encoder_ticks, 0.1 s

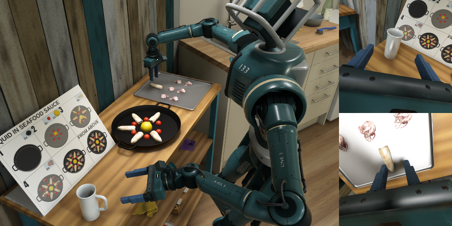R joints 88 68 -100 73 93 -78 35, 479 -499 86, -1 1 -100, 49 87 0, 37. L joints 0 72 -30 124 -23 -42 -88, 496 339 136, 97 1 -25, 2 -100 1, 94. Torso joints 441. Base. Camera 334 1002 871, 3 -83 -56, -100 -4 -1
3045,2817,907,2882,3108,1158,2446,37,2054,2865,1712,3461,1782,1567,1051,94,441,0,0,2048

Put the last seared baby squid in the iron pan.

3016,2802,914,2800,3121,1175,2327,37,2053,2864,1712,3460,1782,1568,1052,94,441,0,0,2048
